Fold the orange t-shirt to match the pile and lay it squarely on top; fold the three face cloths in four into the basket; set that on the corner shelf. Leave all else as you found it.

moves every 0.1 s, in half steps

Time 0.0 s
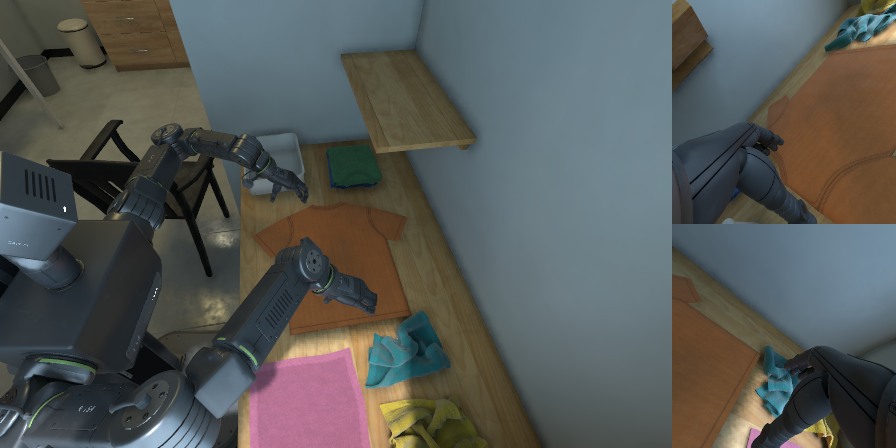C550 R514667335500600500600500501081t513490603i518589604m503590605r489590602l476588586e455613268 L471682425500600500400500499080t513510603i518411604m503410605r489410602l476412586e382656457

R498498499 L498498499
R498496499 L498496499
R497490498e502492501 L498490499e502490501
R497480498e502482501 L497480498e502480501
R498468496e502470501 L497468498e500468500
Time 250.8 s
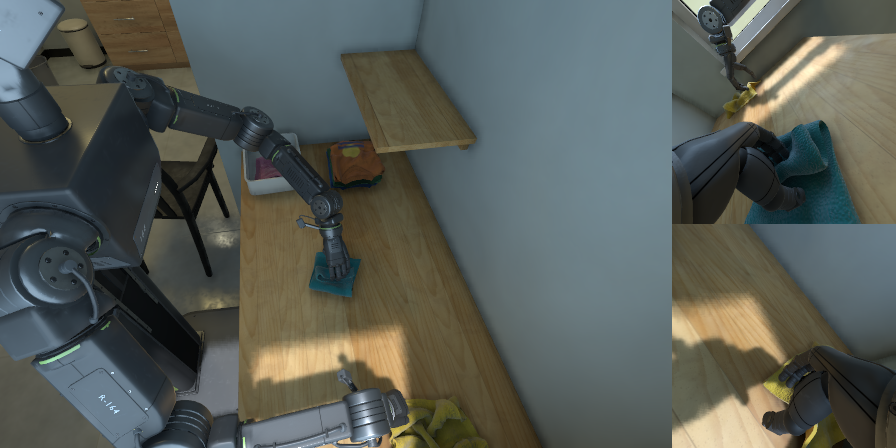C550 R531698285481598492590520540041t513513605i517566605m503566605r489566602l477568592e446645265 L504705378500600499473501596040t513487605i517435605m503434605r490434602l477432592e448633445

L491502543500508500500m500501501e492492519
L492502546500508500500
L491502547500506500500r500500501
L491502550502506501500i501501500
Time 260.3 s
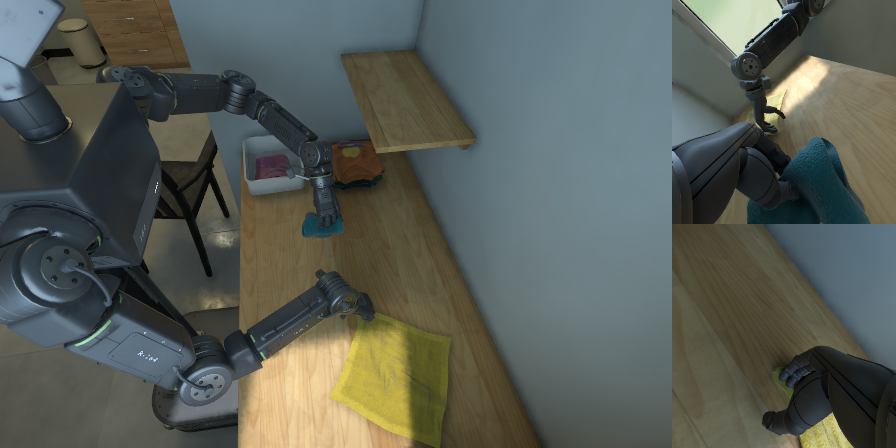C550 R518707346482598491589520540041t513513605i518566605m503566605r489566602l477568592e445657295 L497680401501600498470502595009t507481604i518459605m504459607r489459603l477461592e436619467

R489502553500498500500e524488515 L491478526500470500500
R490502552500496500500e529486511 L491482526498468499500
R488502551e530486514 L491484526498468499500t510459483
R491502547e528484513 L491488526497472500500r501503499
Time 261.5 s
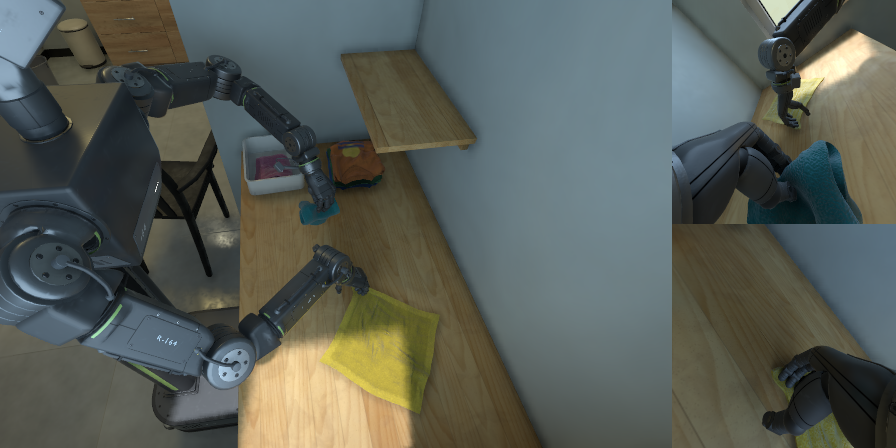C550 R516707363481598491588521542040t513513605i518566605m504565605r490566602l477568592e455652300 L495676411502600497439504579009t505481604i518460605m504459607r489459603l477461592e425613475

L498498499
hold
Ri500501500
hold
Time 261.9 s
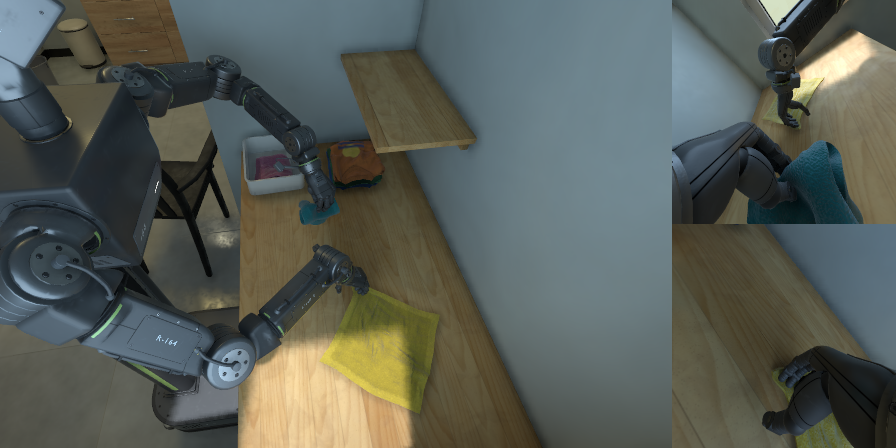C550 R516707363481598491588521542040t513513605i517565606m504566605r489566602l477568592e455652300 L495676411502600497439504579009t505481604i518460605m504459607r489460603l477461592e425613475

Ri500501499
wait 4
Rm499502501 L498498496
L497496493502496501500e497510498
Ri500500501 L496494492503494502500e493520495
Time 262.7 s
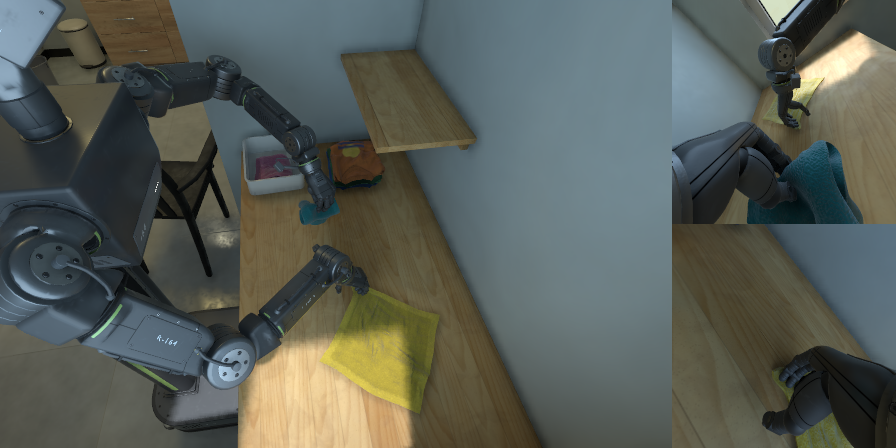C550 R516707363481598491588521542041t513513605i517566605m503566605r490566602l477568592e455652300 L495676411502600497439504579009t505481604i518460605m504459607r489460603l477461592e425613475

L493490493503490502500e487530493
R498502496500500500500 L492488494505486503500t512459482e483536493
L490486500505482503500i497520489e477542491
Rm500502501 L489486512507478505500e471546489
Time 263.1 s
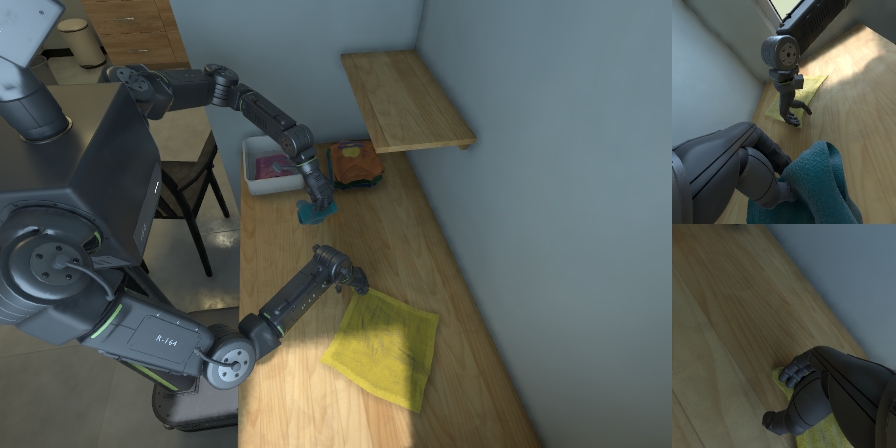C550 R516707363482598491588520542040t513513605i517565606m503566605r489566602l477568592e455652300 L494675410500600499434501575009t505481604i518460605m504459607r489460603l477461592e422619474

L484486526508472506500e459550488
Ri501501500 L480486545509466509500e448550490
L472488566509460509500e435548491
Rm500502500 L462490591507454510500t513458482e422538496
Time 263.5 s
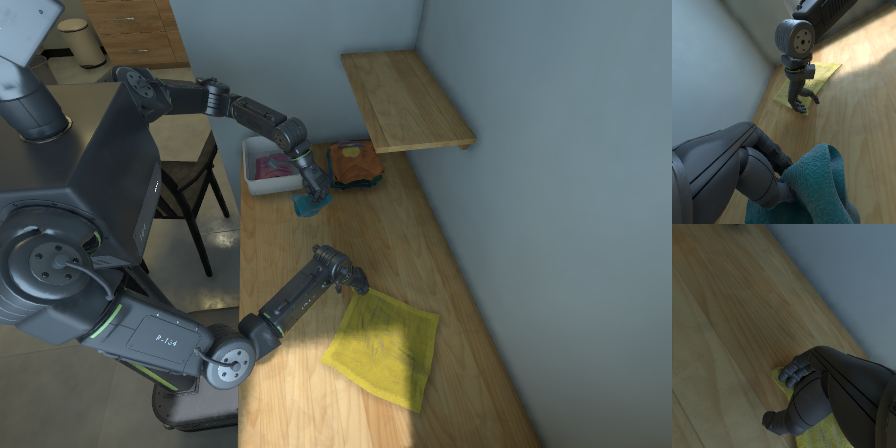C550 R516707363482598491588520542040t513513605i518566606m503566606r490566602l477568592e455652300 L491672417495600503420495560008t503481604i518461604m504459607r489460603l477461592e414627473

L450494612507448510500e408526501
L438496625506446512500e400510505
L430494629506448512500e398494508
L426492627506452512500e401482508
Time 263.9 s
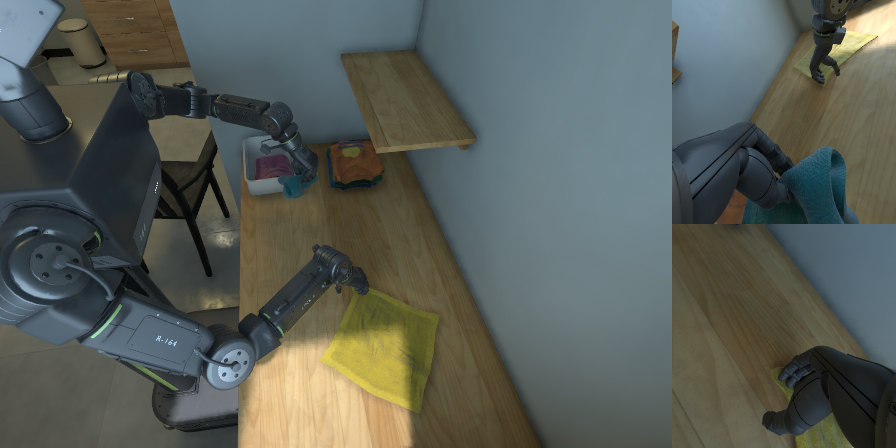C550 R516707363482598491588520542041t513513605i518566606m503566605r490566602l477568592e455652300 L481671438488599503406488532007t501481604i518462604m504459607r489459603l477461592e396630474

Ri500500499 L425488618505456511500e408476505
L425486608505460511500e414476500
L425482601503464510500
L426480592503466510500
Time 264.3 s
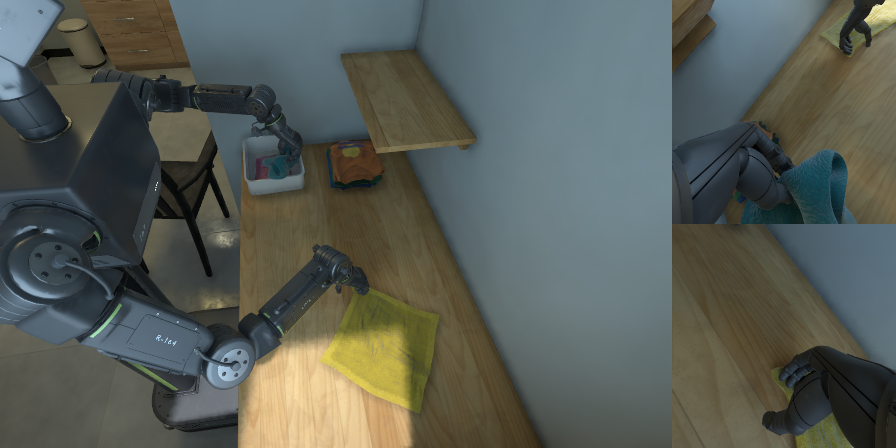C550 R516707363482598491588520542041t513513605i518566605m503566605r490566602l477568592e455652300 L468669458482598501402482508007t500481603i518463604m504459607r489459603l477461592e380626474

L429476585501470508500e435482491
Ri500500501 L432474577501472508500e443480491
L439472567503476507500t516459483e451478492
L449474554501480506500e460480494
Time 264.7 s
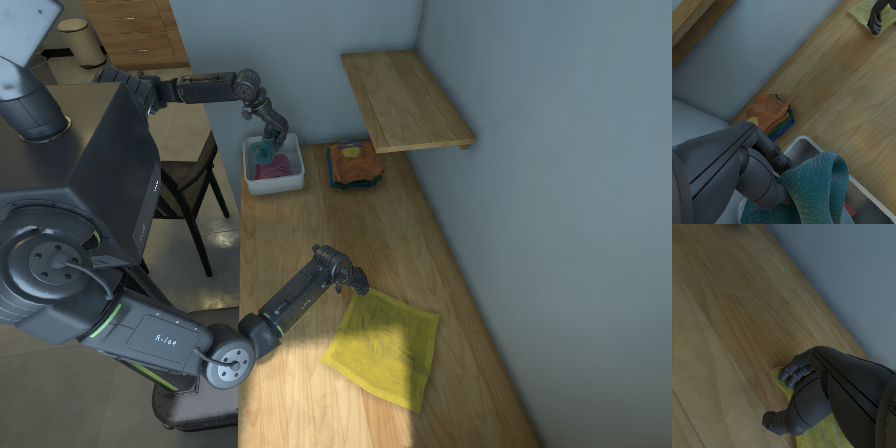C550 R516707363482598491588520542041t513513605i518566605m503566605r490566602l477568592e455652300 L456665473478598497403478491006t499480603i517464603m504459607r489459603l477461592e369623472

L458478541501484506500e474484496
L470484528e482488497
L482490514500494503500e490492500
hold
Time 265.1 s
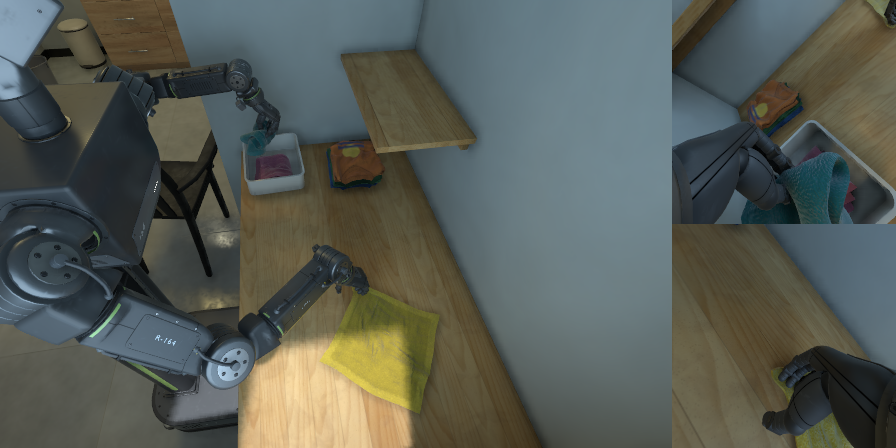C550 R516707363482598491588520542041t513513605i518566605m503566605r489566602l477568592e455652300 L450662479476597496404476484006t498480603i517464603m504459607r489459603l477461592e365621471

L498498499
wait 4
Ri499500500
L500498497
L501498496
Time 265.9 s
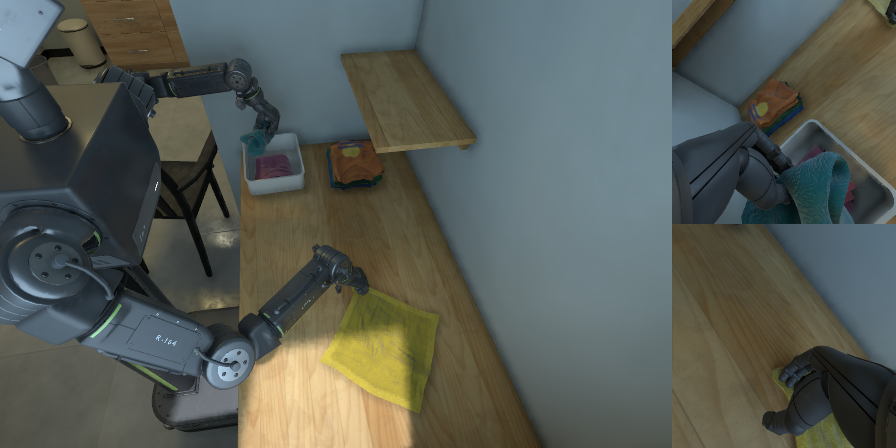C550 R516707363482598491588520542040t513513605i517566605m503566605r489566602l477568592e455652300 L450662479476597496404476484006t498480603i517464603m504459607r489459603l477461592e365621471

hold
hold
hold
R496502499500498500500i501500500 L493500503
R492502501 L488502506500498503500e493486503
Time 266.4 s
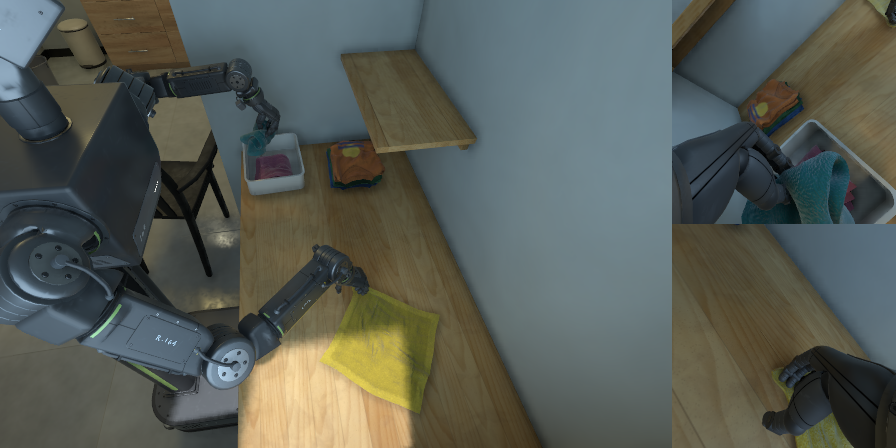C550 R516707363482598491588520543040t513513605i517565605m503566605r490566602l477568592e455652300 L450662479476597496404476484006t498480603i517464603m504459607r489459603l477461592e365621471

R486502502 L480508510500498507500e493476507
R481502506500496500500 L475512514499498509500e490472507
R477502508 L472516519497498510500e490484503
R474502509500494500500 L470520521499496512500
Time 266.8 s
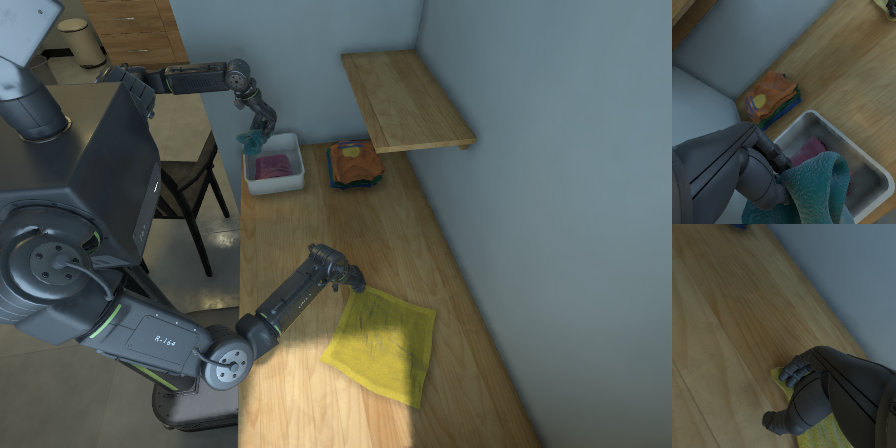C550 R513707365483598491587520544041t513513605i518566605m503566605r490566602l477568592e454652299 L446664482471596494406471483006t498481603i517464603m504459607r489459603l477461592e363617472

R470502511500494500500 L472528519500496514500
R467504511501492498500m501501501 L476534517498496516500
R463504513503492500500 L481542513497496515500
R462504512503492500500 L486548510498498513500
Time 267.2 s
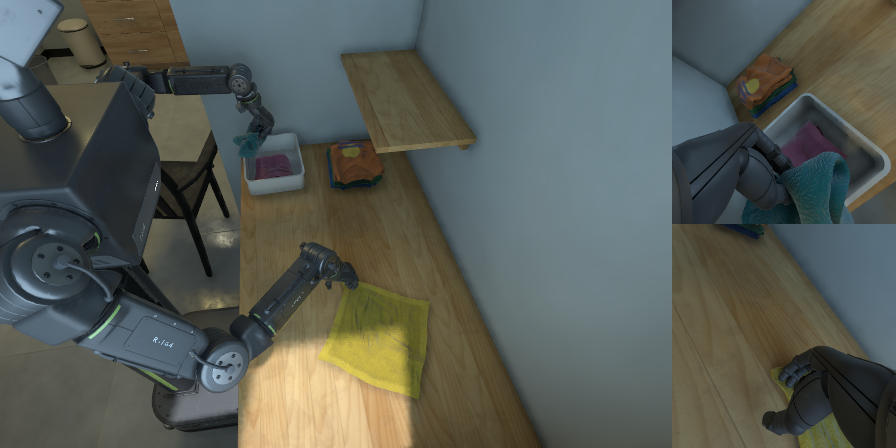C550 R508707367484598491586518548041t513513605i518566605m504566605r490566602l477568592e451654299 L442671485463593492409462481006t498481603i517464603m504459607r489459603l477461592e363617472

R461502514502492501500 L492554504499498512500
R461502514500492500500m500501501 L498558503
R459502513500492500500 L506556502
R459504513500492500500 L513554502500500500500
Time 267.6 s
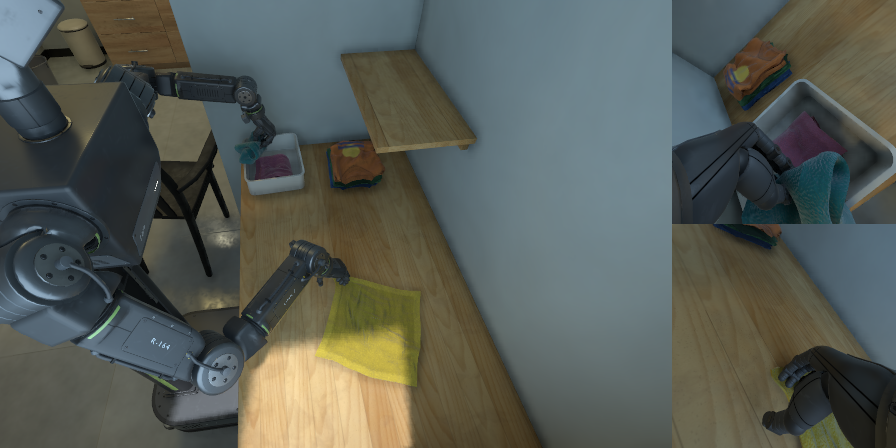C550 R502707370485598490583517552041t513513605i518566605m504566606r490566602l477568592e449656298 L442681486459591491411458481006t498481603i517465603m504459607r489459603l477461592e366617474

R460504511500492500500 L525548503502500497500
R460504511502492501500m500501500 L534546504502500494500r501507497e538502515
R460504511502490501500 L538542505503500490500
R459502510502490501500m500501500 L538538505503500485500
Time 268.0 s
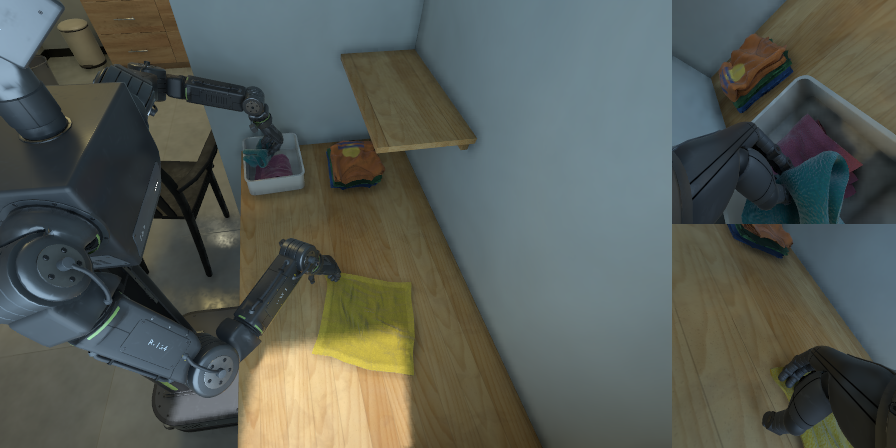C550 R495707372487599490581517557041t513513605i518566605m503566605r489566602l477568592e446657297 L448690487463592492409462481006t498481603i517464603m504459607r488459604l477461592e372617476

R459502510500490500500i499499500 L534532504506500482500
R459502510500492500500 L532528503506500477500
R460502508500492500500 L528524503506500477500
R460502508502492501500 L526522501505500476500
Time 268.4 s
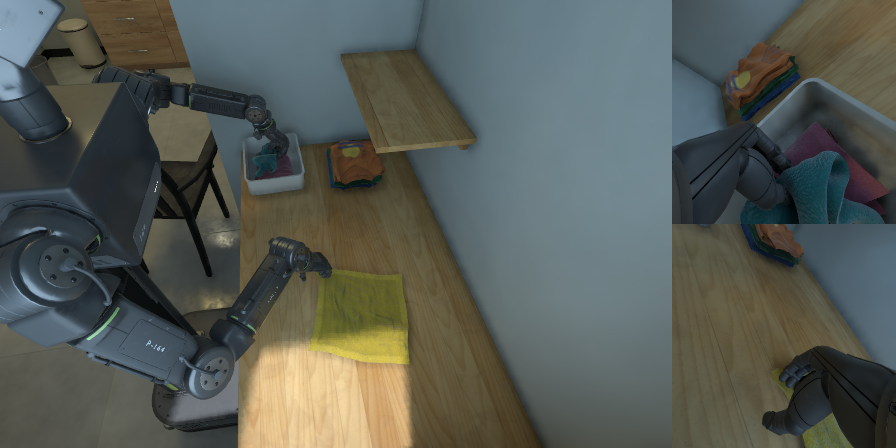C550 R489707374488599490578516561040t513513605i517565605m503566605r490566602l477568592e444658297 L454695488474597495405474480006t498480603i517464603m504459607r488458604l477461592e374622474

R460504508502492501500i501500500 L520518502505500476500
R460504508500492500500 L518516503505498476500
R464502506500492500500 L513512502505498479500
R467502506500492500500 L512510501506500482500
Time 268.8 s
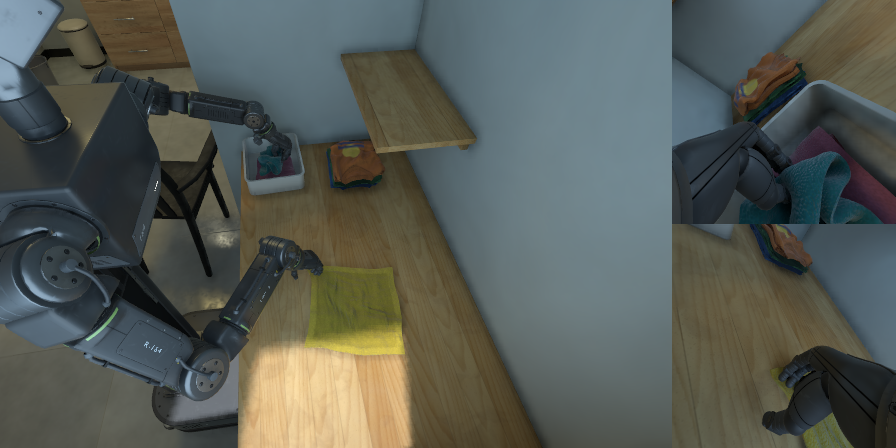C550 R483707376489599490575515564041t513513605i518566605m503566605r490566602l477568592e441659296 L458698489487599497403487479006t498479603i518463604m504458608r488458604l477461592e372626471

R472502505 L508508499504500483500
R476502503499494502500 L506506499503500485500
R482502502 L503504500
R484502501 L501504498501500491500m501514491
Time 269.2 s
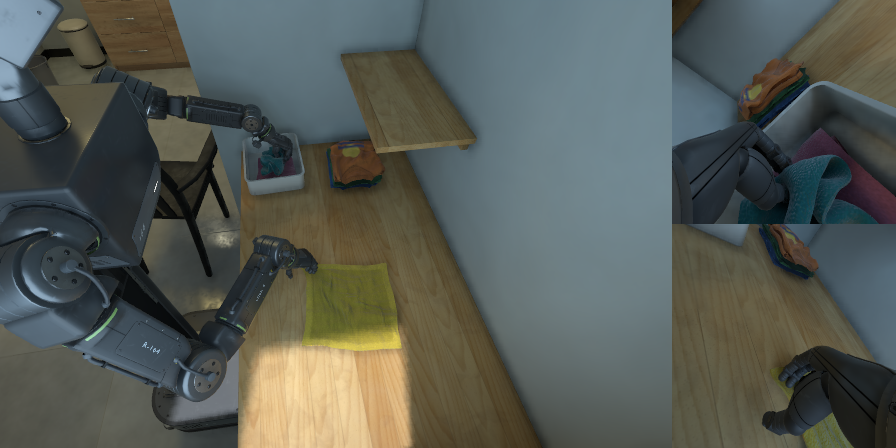C550 R479707377489599489573515567041t513513605i518566605m503566605r490566602l477568592e440660296 L459699489494600499402494479006t498479603i518463604m504458608r488457605l477460592e371629469

L501502498
Lr503509495
hold
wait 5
R498498496502500501500i500499500 L498496499500500500500
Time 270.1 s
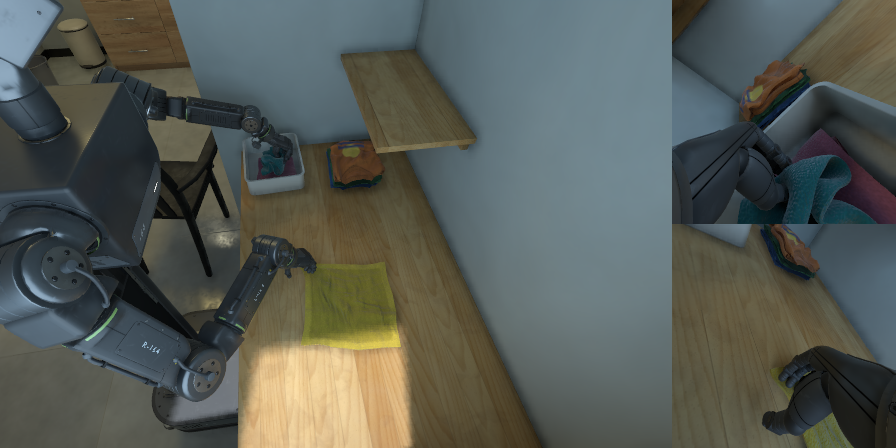C550 R479707377489599489573516567041t513513605i518566605m503566605r490566602l477568592e439660296 L459699489496600500402496480006t498479603i518462604m502458608r488457604l477460592e370629469

R499494494503502500500 L498488499499500502500
R500488493 L496480499499500504500
R501480491502504497500m500500499 L494474498498500506500
R500474490503504495500e502496487 L492468497497500508500
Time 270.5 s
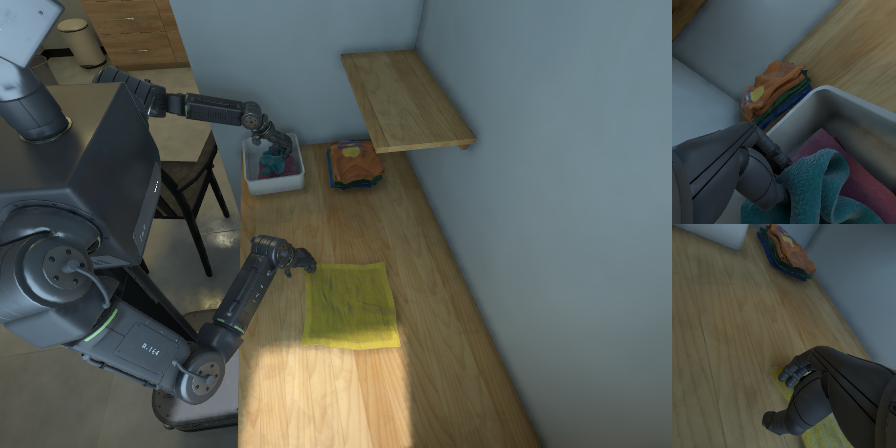C550 R479705376490599491574514566040t513513605i518565605m503566605r489566602l477568592e439660295 L459696489493600499402493480006t498479603i518463604m502458607r488458604l477460592e370628470

R499470487505506493500i500501500m500499500 L490462497497500508500
R502470484505508493500 L488454496497500510500
R501470481505510493500 L485450497498500513500
R504474478505510493500 L483446496497500515500
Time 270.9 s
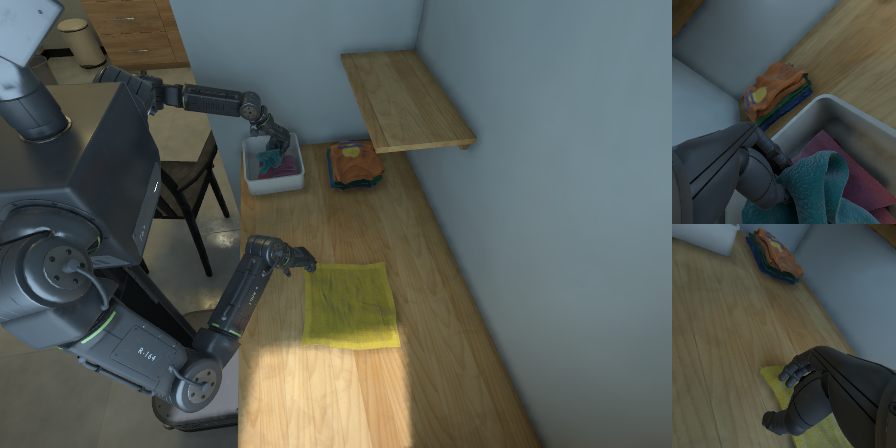C550 R479700374493600494578509562040t513513605i518566605m503566605r490566602l477568592e438660291 L457688489486599497403486480006t498479603i518463604m502458607r489458604l477460592e369623472

R506480475505512493500 L479444495497500515500r502508496
R508486469503514495500 L475440494497500515500
R507488466503516495500 L470438493497500515500
R509490460502516497500 L465436494497500515500
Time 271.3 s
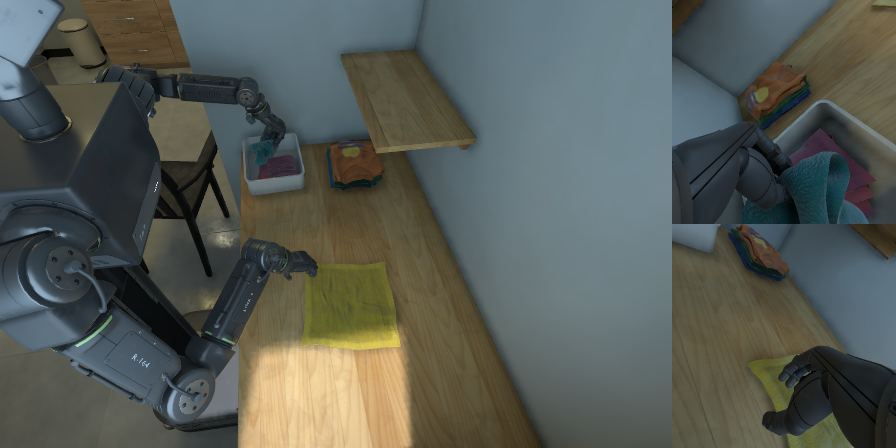C550 R481697369496600497583505556040t513513605i518566605m503565605r489566602l477568592e436660287 L452678489478597495405478480006t498480603i517464603m502459607r488458604l477460592e367618474

R511490457502516497500 L459436493498500513500
R514492453502516497500 L455438490498500513500
R515492452501516496500 L453444491498500513500
R516494450501516496500 L448458490498500513500
